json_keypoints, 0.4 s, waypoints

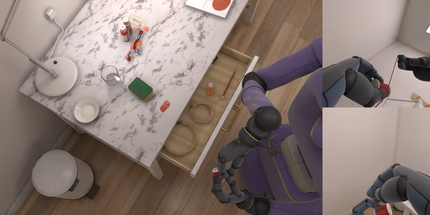R 518 13 1060, 20 64 -74, 98 -17 12, 0, tips 17 42 105, 26 39 106, 7 39 106. L 533 8 977, 24 -89 39, -84 -39 -38, 8, tips 19 -27 105, 26 -50 107, 7 -50 107. Camera 675 90 1976, -2 -34 -94, -97 25 -7
{"right": {"points": [494.2, -63.8, 1148.4, 508.3, 15.2, 1058.6, 527.9, 11.8, 1061.0], "thumb": [16.8, 42.0, 104.9], "index": [26.3, 38.7, 106.0], "middle": [7.2, 38.8, 106.0]}, "left": {"points": [503.7, 114.4, 930.7, 521.1, 2.1, 971.6, 544.4, 13.0, 982.2], "thumb": [19.5, -26.6, 105.2], "index": [26.3, -50.1, 106.5], "middle": [7.2, -50.1, 106.5]}}

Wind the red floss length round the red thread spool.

{"right": {"points": [599.2, -51.5, 1141.3, 578.8, 26.5, 1051.8, 598.7, 27.8, 1050.6], "thumb": [22.8, 77.9, 80.4], "index": [26.3, 14.8, 86.4], "middle": [7.2, 24.8, 97.4]}, "left": {"points": [503.6, 114.2, 930.9, 524.3, 3.3, 973.0, 541.1, 11.1, 980.6], "thumb": [18.4, -40.7, 101.1], "index": [26.3, -39.8, 101.6], "middle": [7.2, -44.3, 103.6]}}
